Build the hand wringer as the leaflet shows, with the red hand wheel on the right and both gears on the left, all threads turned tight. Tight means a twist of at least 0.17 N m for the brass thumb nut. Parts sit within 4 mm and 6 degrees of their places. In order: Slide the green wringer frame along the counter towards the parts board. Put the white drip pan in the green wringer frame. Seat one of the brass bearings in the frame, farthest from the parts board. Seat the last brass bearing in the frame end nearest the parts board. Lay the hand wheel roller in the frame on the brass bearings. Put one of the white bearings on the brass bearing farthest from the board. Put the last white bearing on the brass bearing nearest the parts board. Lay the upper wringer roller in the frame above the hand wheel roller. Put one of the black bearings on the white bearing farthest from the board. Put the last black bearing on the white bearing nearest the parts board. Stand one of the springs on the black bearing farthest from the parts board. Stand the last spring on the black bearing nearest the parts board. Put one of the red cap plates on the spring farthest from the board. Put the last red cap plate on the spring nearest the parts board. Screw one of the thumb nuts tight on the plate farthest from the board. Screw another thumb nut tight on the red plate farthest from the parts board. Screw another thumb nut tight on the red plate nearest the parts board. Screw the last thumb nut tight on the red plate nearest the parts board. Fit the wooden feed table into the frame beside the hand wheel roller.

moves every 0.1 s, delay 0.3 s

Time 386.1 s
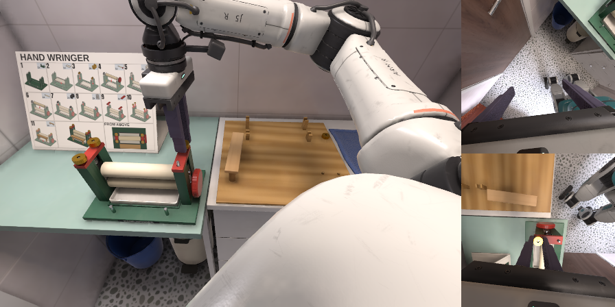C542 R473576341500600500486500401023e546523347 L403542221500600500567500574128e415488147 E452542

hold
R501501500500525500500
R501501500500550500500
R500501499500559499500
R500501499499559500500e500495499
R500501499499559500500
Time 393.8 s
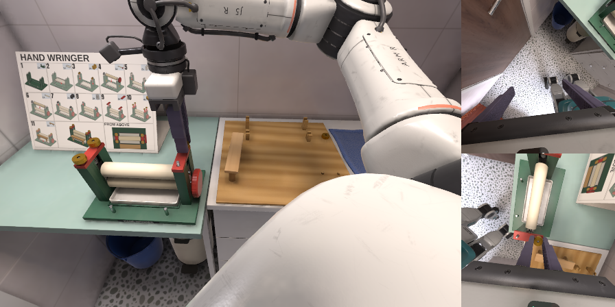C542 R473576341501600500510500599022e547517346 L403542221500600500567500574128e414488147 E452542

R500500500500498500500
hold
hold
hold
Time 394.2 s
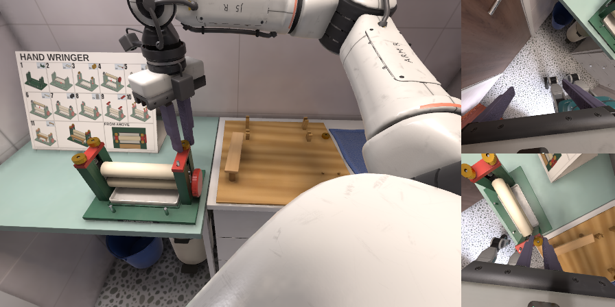C542 R473576341500600500566500575023e547515345 L403542221500600500567500574128e415488147 E452542

hold
R500500500500513500500
R500500500500527500500
R500500500500534500500
R500500500500532500500
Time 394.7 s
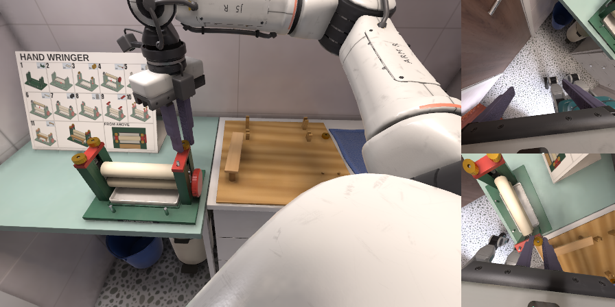C542 R473576341501600500559500581022e547516346 L403542221500600500567500574128e415488147 E452542

R500500500500520500500
R500500500500508500508
hold
hold
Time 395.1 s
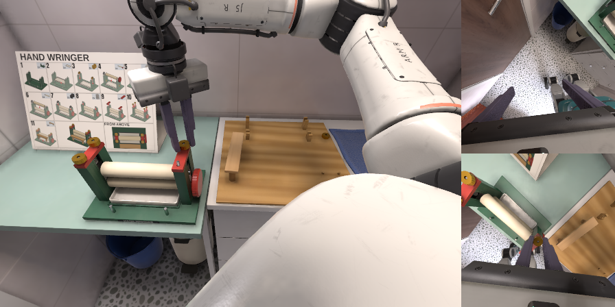C542 R473576341501600500587500550025e547515345 L403542221500600500567500574128e415488147 E452542

hold
hold
hold
R500491500
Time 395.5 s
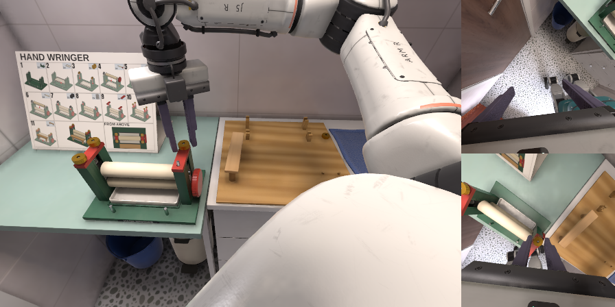C542 R473576341500600500590500543033e547515345 L403542221500600500567500574128e415488147 E452542

R501482501500499500503
R507479503500496500500
R515484507500492500500
R525495512500486500500
R533506516500481500500
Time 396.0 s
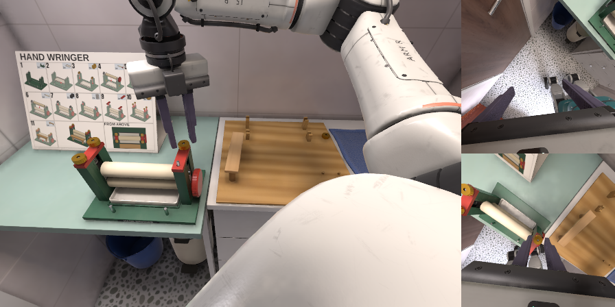C542 R473572341500600500590500544033e547514345 L403542221500600500567500574128e415488147 E452542

R539511519500479500500e536513497
R541513521500478499500
R542513521500477499500
R542513520500477499500
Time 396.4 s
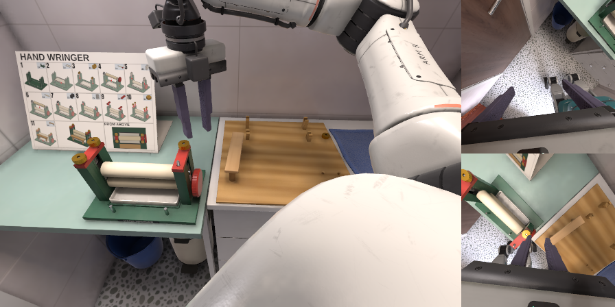C542 R483569346500600500580500561036e557517345 L403542221500600500567500574128e415488147 E452542

R542512521500477500500
R542513521500477500500
R542513520500477499500
R541513520500476499500
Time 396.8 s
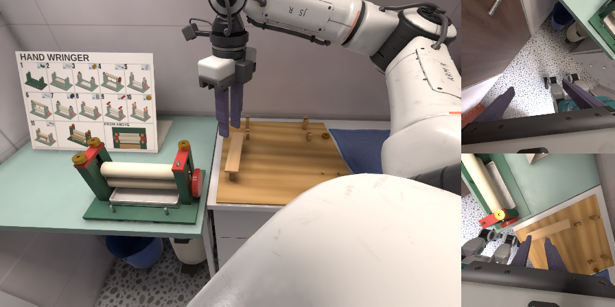C542 R501575355500600500555500584036e573524342 L403542221500600500567500574128e415488147 E452542

R541512521501476500500
R542512521501477500500
R543513520500477499500
R542513520500476499500
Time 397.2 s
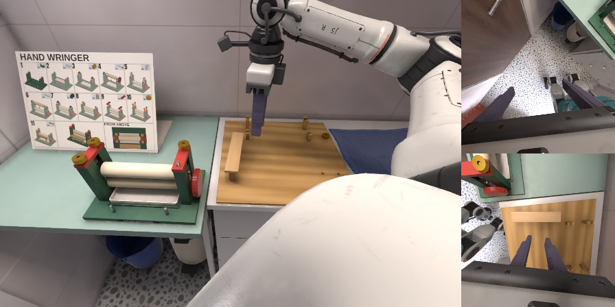C542 R519581364500600500523500597036e586532336 L403542221500600500567500574128e415488147 E452542

R541513521500477499500
R541513521500477499500
R542512521501476500500e511509488
R542512521501476500500e509509490
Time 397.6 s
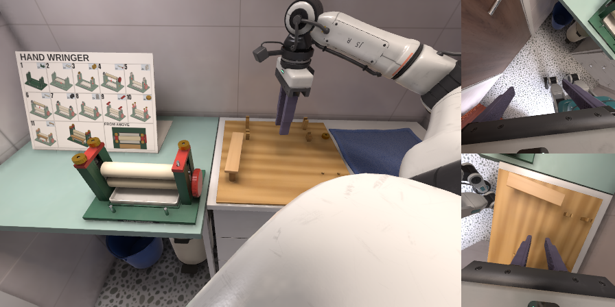C542 R538586373500600500487500599036e596538330 L403542221500600500567500574128e415488147 E452542

R542513520500477499500e506509492
R542513520500477499500e505505494
R541512521501477500500e503502497
R540512520501477499500
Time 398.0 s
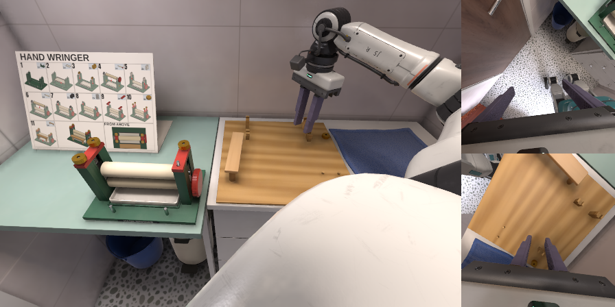C542 R556592382500600500454500589036e600542325 L403542221500600500567500574128e415488147 E452542

R534512517501481499500
R526512514501485499500
R515514508500491499500
R506514504500496499500
